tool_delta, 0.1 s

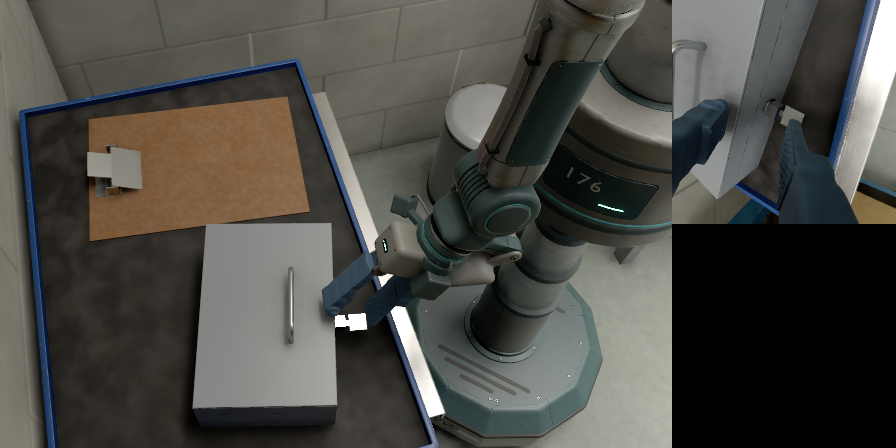R 75 838 386, -47 87 -16, 87 49 7, 50. Camera 908, 3 85 52, 100 -4 0

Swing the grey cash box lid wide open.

R502488510489499502517
